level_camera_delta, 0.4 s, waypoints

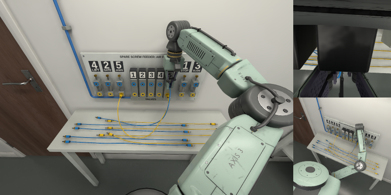R 122 304 503, 0 100 2, 100 0 3, 12. Base. Head 0 38. Camera 561, 0 61 79, 100 0 0

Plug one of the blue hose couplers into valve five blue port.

R500499494501503500488 B501500500
